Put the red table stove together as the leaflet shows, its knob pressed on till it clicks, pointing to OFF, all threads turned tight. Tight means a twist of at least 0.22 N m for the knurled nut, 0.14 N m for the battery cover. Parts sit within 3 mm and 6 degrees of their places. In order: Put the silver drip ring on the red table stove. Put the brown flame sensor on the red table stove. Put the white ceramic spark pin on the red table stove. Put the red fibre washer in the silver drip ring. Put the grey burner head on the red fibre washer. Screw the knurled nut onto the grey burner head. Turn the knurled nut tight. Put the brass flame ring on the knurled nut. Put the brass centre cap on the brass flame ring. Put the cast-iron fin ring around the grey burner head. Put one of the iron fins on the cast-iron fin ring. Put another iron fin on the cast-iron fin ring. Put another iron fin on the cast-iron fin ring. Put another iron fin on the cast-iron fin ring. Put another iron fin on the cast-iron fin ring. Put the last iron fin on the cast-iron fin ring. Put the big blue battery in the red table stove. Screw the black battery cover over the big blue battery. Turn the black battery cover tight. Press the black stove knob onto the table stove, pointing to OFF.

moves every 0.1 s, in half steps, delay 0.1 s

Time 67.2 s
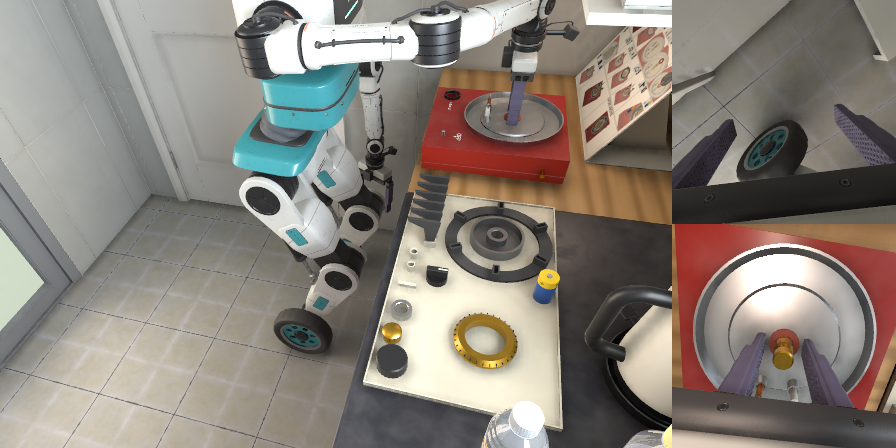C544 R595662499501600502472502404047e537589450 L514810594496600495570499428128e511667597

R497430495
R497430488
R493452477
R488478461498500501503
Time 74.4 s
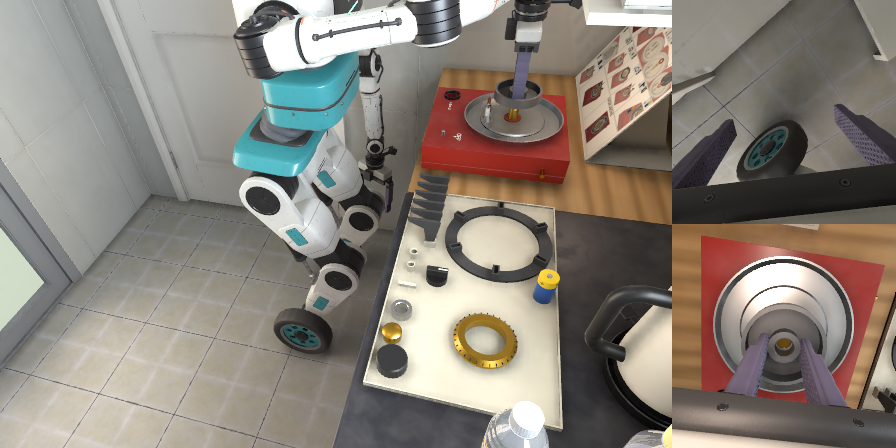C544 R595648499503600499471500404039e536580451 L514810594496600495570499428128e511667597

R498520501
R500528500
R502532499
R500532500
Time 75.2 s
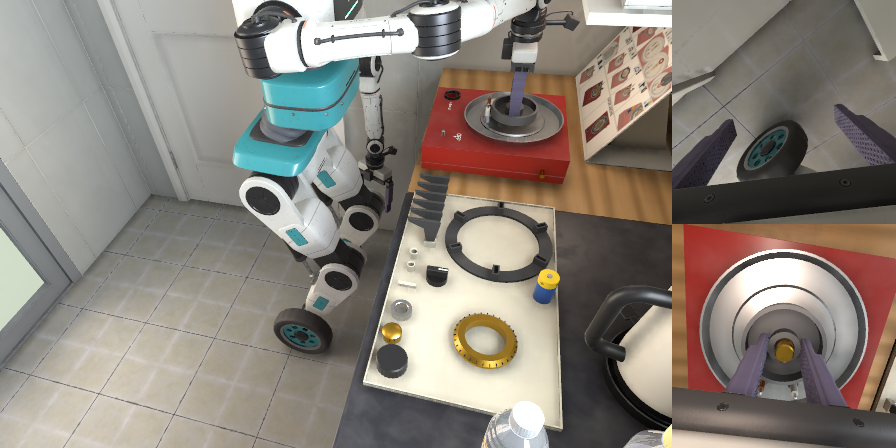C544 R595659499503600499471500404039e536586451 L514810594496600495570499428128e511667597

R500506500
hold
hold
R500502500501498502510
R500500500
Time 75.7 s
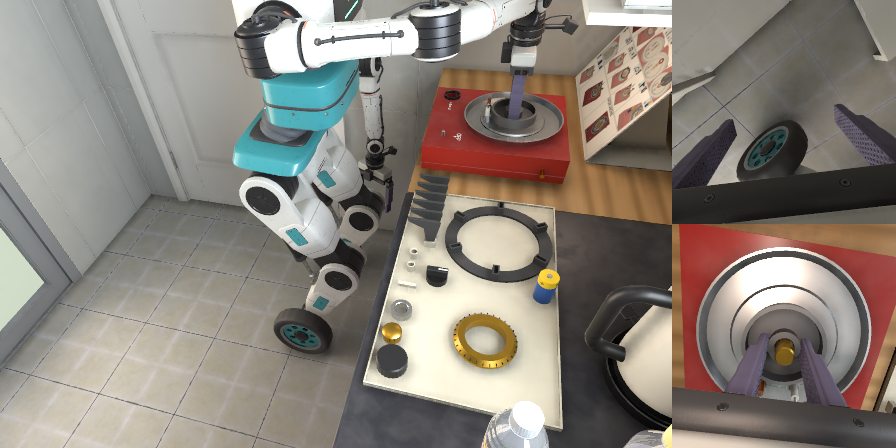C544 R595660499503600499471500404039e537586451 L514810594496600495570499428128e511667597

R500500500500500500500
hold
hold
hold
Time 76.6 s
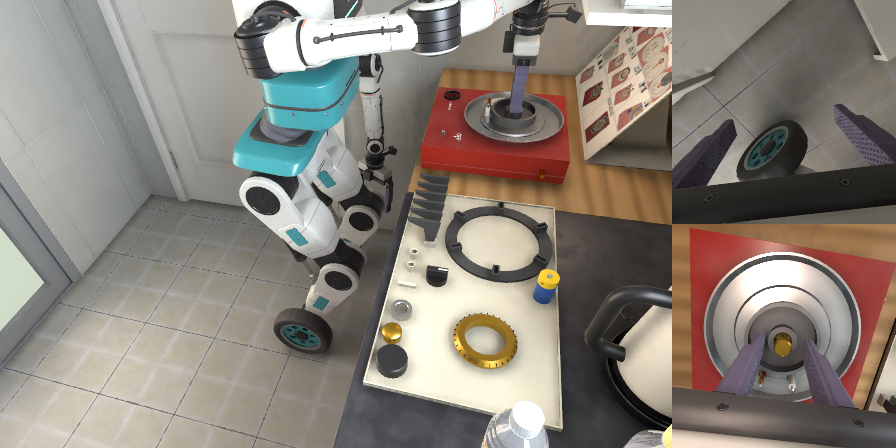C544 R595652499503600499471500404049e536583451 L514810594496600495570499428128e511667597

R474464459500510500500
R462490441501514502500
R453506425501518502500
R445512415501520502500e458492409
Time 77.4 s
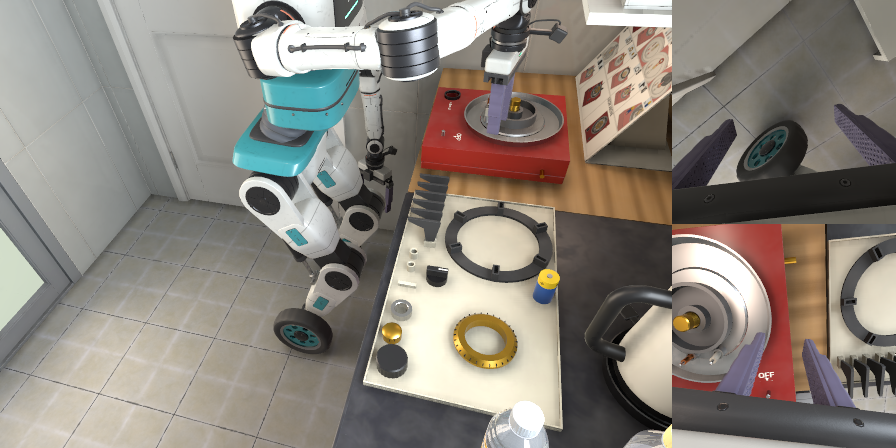C544 R575649468503600499448500415049e522577419 L514810594496600495570499428128e511667597

R443516410501522502500
R443516410500522504500
R442516413500522504500e426506445
R442516413499520503500e420506450
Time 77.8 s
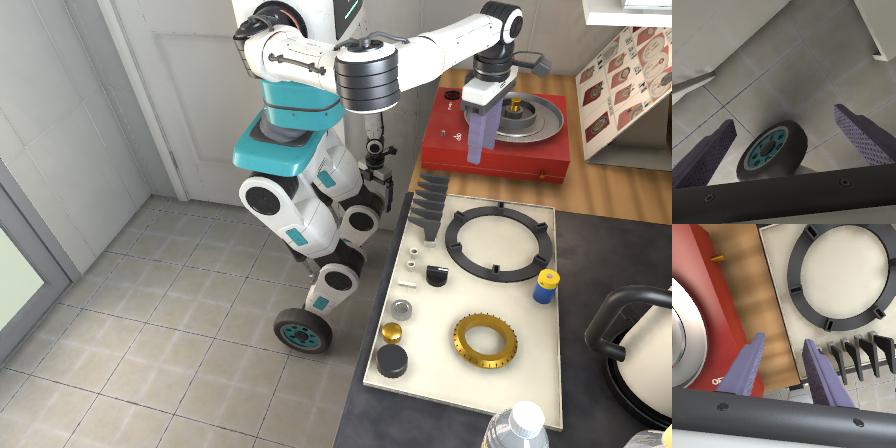C544 R561653446501600499432500427049e502580400 L515810594496600495570499428128e511667597

R444516412500520500500e417512453
R444516412501522502500e415514459
R443516410499522503500
R443516410498522501500
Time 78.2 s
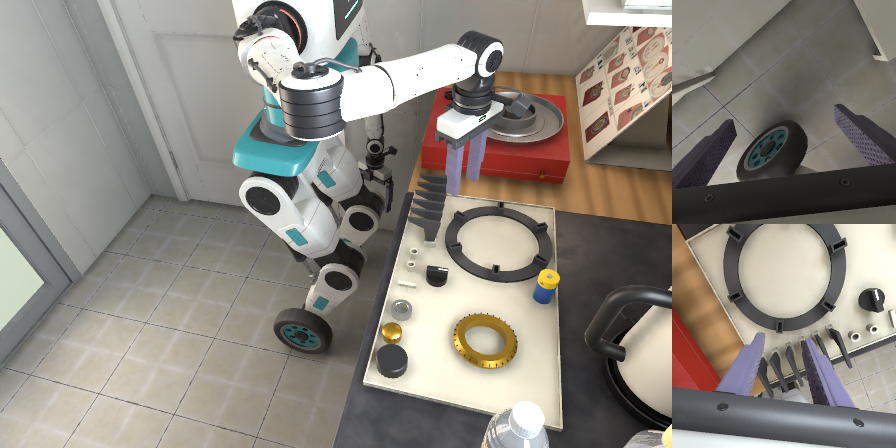C544 R548657426501600499421501439049e482583390 L514810594496600495569499428128e511667597

R442518413499522503500
R444520412501522502500
R445522414500520500500
R445524414498520501500
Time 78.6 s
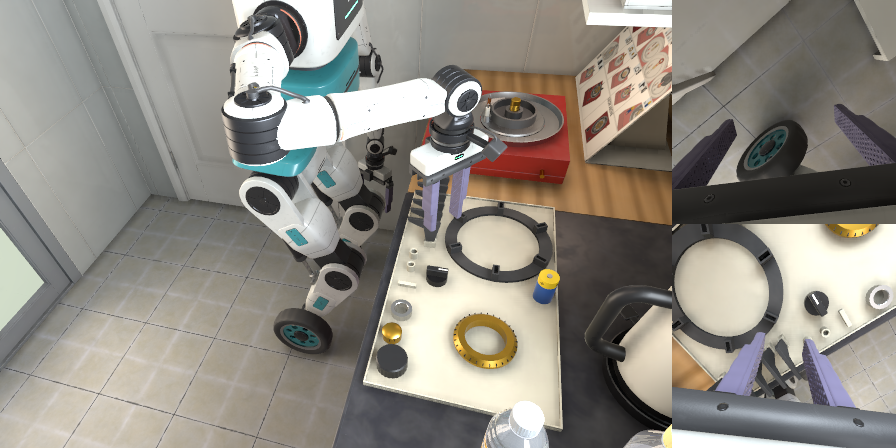C544 R537661409501600500413501451049e467587387 L514810594496600495570499428128e511667597

R445528414499522503500
R446530413501522502500
R447530414500520500500
R447530419498520501500
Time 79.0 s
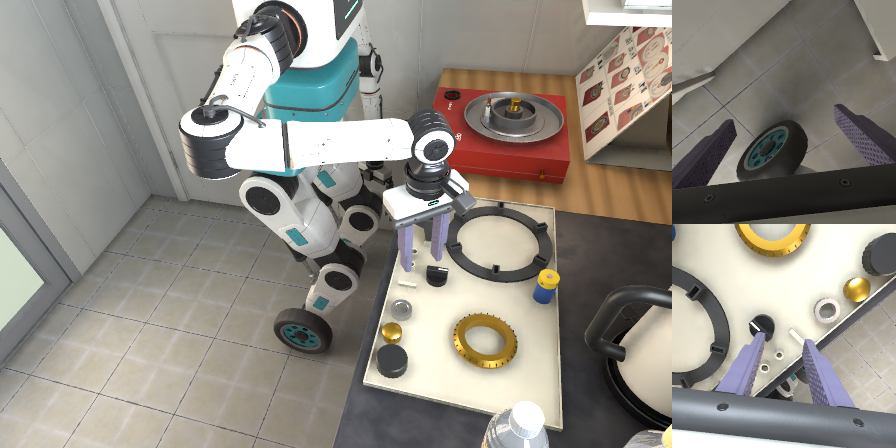C544 R523668387500600501405500468049e449592387 L514810594496600495570499428128e511667597

R457526434498516501500
R470518452500512500500
R483508475
hold
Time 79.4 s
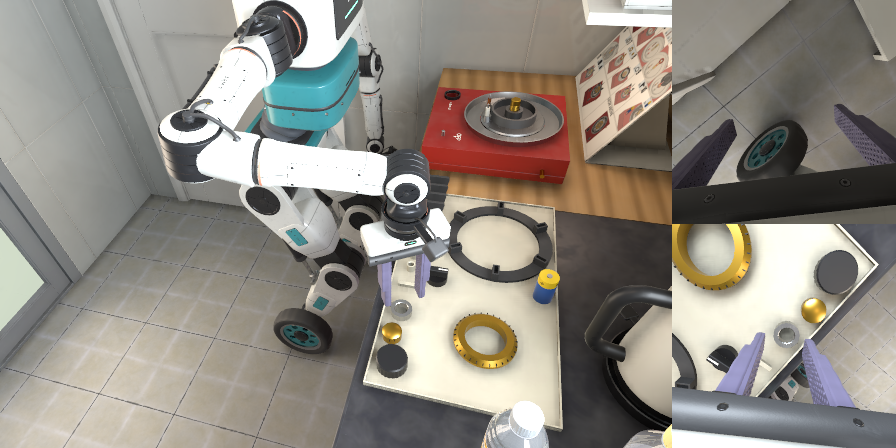C544 R516672376500600501403500477049e443594388 L514810594496600495570499428128e511667597

hold
hold
R500520500
R501540502
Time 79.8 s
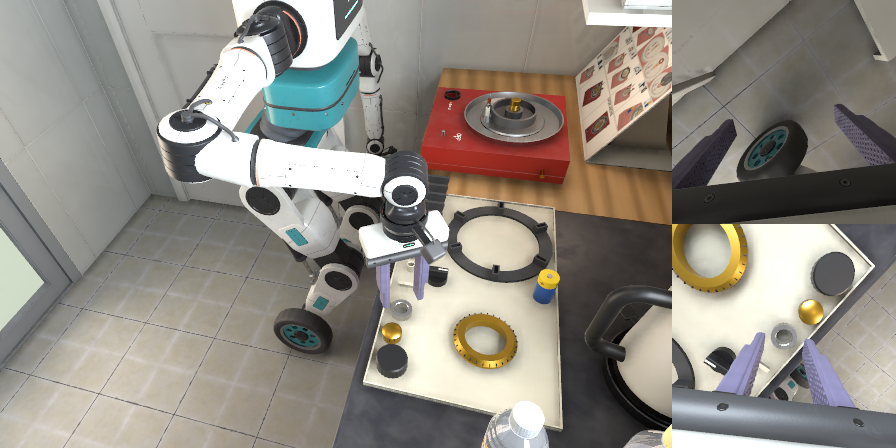C544 R516672376500600500403500477049e443594388 L514810594496600495570499428128e511667597

R501542502
R500532500
R500516500
hold
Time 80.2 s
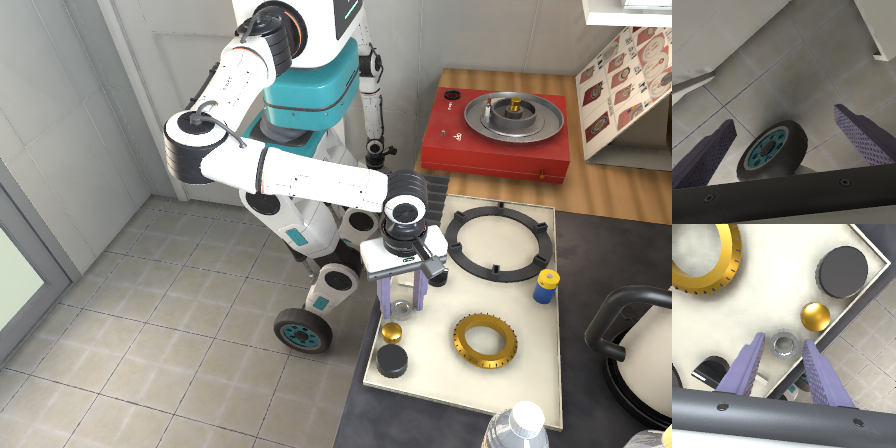C544 R516681376500600500403500477049e445594388 L514810594496600495570499428128e511667597

R500500500
R500500500500502500460
R500500500500502500460
R500500500500500500460
hold
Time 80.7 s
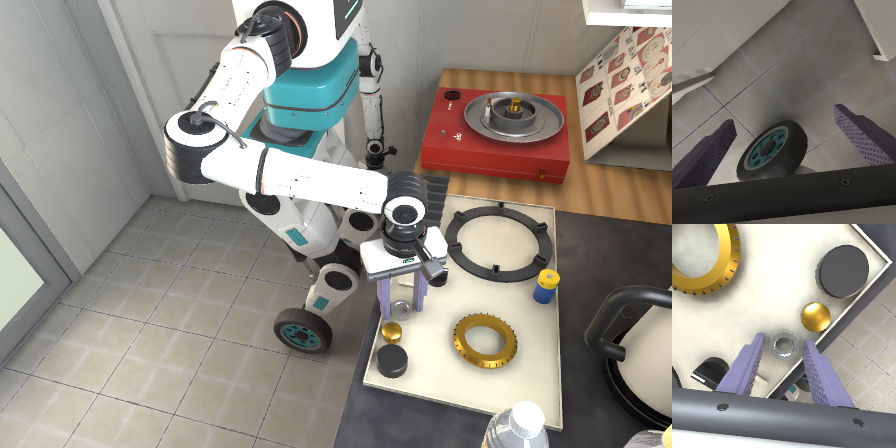C544 R516681376500600500403500477049e445594388 L514810594496600495570499428128e511667597

R500500500500500500460
R500500500500500500490
R500500500500500500490
R500500500500500500490
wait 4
R501478502
R503456507498498501500
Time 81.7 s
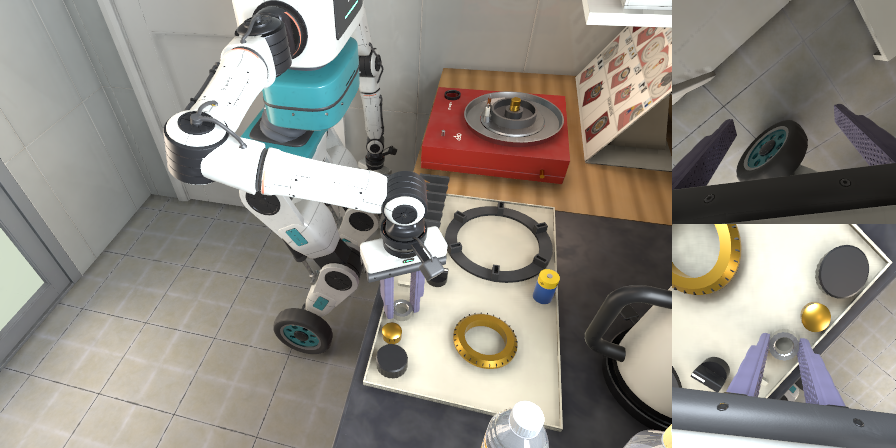C544 R516681376500600500403500477037e445594388 L514810594496600495570499428128e511667597

R518448529500488500500
R533452550500478500500
R545456569500470500500
R551462577501468502500e550482493
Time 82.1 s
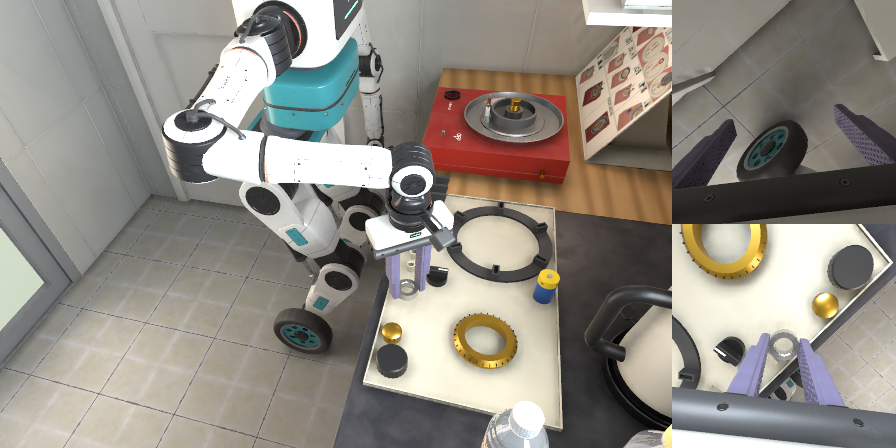C544 R520670382500600500405500468037e446593388 L514810594496600495570499428128e511667597

R553466581501466502500e559476493
R554466583500464500500
R553470586502464499500
R555474585502466499500
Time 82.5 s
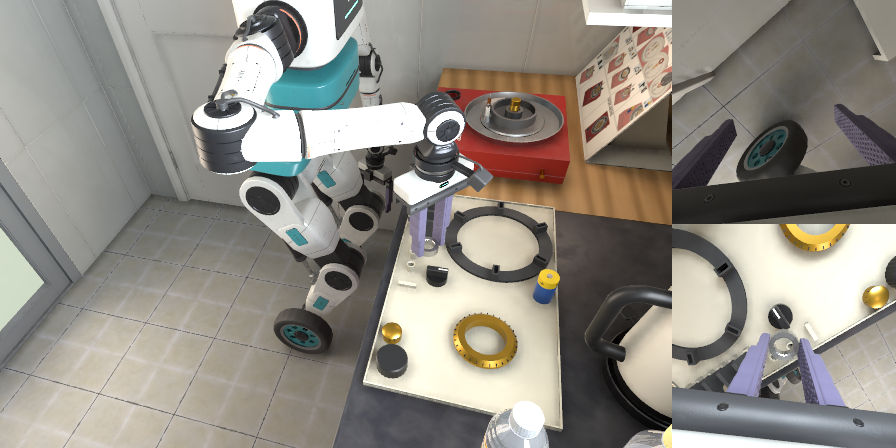C544 R532662400500600499417499445037e458589387 L515810594496600495570499428128e510667597

R555478585500464500500
R557478586500464500500e583476515
R555482586502464499500e583476520
R557484586502464499500e582480527
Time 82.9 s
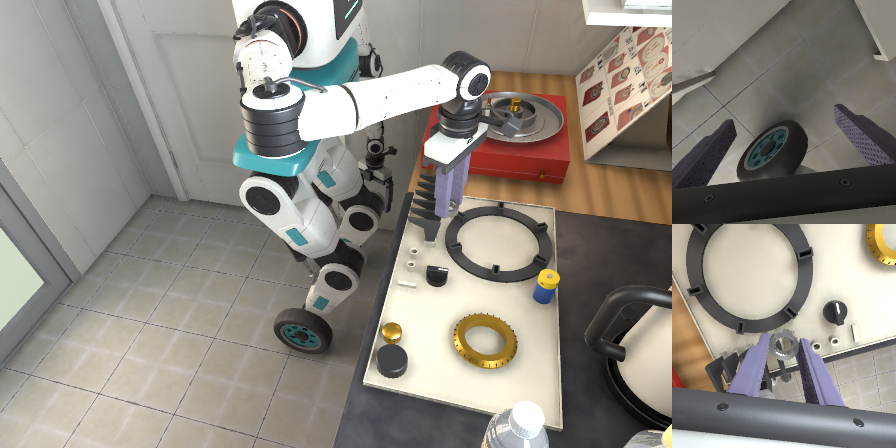C544 R544657419500600499435499424037e476585389 L514810594496600495569499428128e510667597

R555484586502464499500e585484532
R555484586502464499500e583486538
R555484586502464499500e582486545
R555484586499464498500
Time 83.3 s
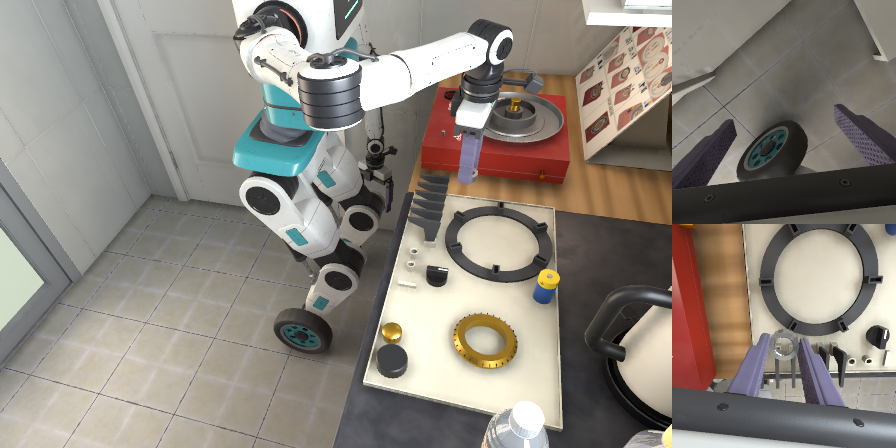C544 R557653439499600500459500409037e495581396 L515810594496600495569499428128e510667597

R557484586499464498500
R557486586502464499500
R555486586502464499500
R555484586501464497500
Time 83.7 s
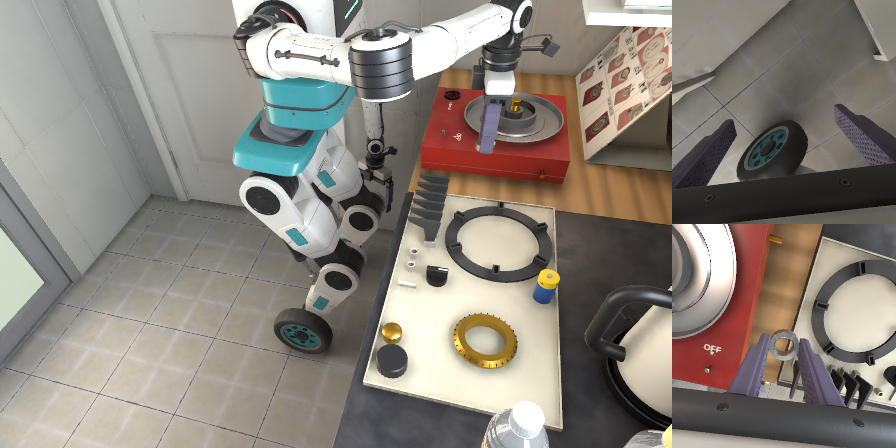C544 R569650458499600500486500401037e513579409 L514810594496600495570499428128e510667596

R555484586501464497500
R557484586499464498500
R557484586499464498500e548494590
R555486585501464497500e541494593
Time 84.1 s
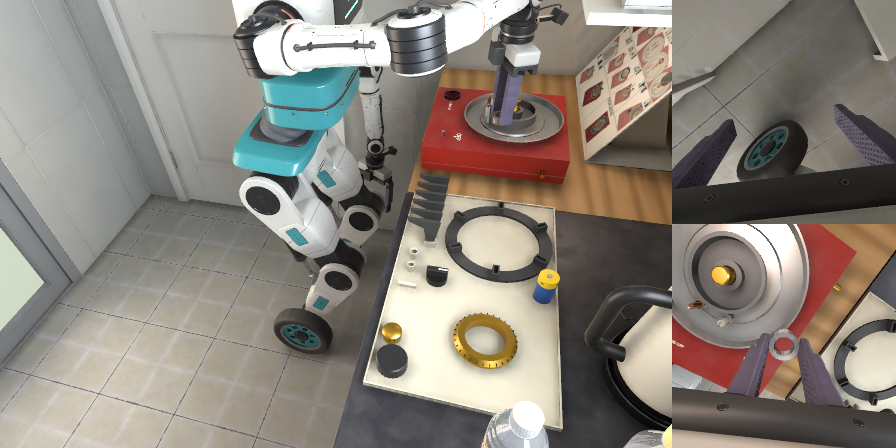C544 R582647478499600500515500401037e527579427 L514810594496600495570499428128e510667596

R552490579501466497500
R548496570501470497500
R534508548499480498500
R519516526499488498500
